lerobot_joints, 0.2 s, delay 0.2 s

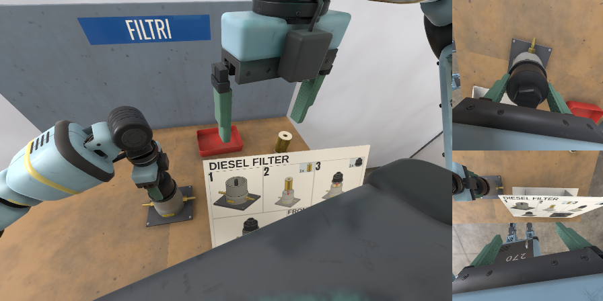R joints 136 40 -76 121 -50 104 -91, 280 -149 414, 0 0 -100, 0 -100 0, 110. L joints 87 21 -74 102 76 -102 155, 433 59 139, 0 1 -100, 98 -21 0, 72. Torso joints 493. Base. Head -21 47. Camera 121 -29 557, 64 -25 -73, -36 -93 0
{"right_j1.pos": 135.8, "right_j2.pos": 39.7, "right_j3.pos": -76.2, "right_j4.pos": 120.9, "right_j5.pos": -50.0, "right_j6.pos": 104.0, "right_j7.pos": -90.6, "right_grip.pos": 100, "left_j1.pos": 86.9, "left_j2.pos": 21.0, "left_j3.pos": -74.4, "left_j4.pos": 101.6, "left_j5.pos": 75.9, "left_j6.pos": -102.4, "left_j7.pos": 155.0, "left_grip.pos": 65, "t1.pos": 492.6, "forward.pos": 0.0, "left.pos": 0.0, "turn_left.pos": 0.0, "pan.pos": -21.2, "tilt.pos": 46.7}

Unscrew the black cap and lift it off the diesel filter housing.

{"right_j1.pos": 135.7, "right_j2.pos": 39.7, "right_j3.pos": -76.3, "right_j4.pos": 120.9, "right_j5.pos": -50.1, "right_j6.pos": 104.0, "right_j7.pos": -90.7, "right_grip.pos": 100, "left_j1.pos": 89.0, "left_j2.pos": 21.7, "left_j3.pos": -77.3, "left_j4.pos": 101.8, "left_j5.pos": 77.6, "left_j6.pos": -99.8, "left_j7.pos": 121.2, "left_grip.pos": 79, "t1.pos": 493.1, "forward.pos": 0.0, "left.pos": 0.0, "turn_left.pos": 0.0, "pan.pos": -21.2, "tilt.pos": 46.7}
